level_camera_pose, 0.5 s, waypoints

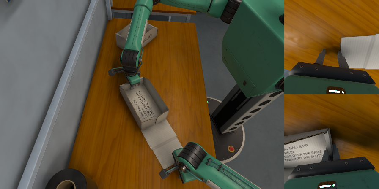R -36 774 544, 0 100 0, -46 0 89, 9. L 173 776 129, 1 100 -2, -26 2 97, 41. Base. Camera 789, 2 84 54, 100 -3 0
R491694386500600500454500589009 L543694282501600498474502597041 B500500500

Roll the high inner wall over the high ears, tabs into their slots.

R491698386500600500454500589007 L543694282480598493473502596043
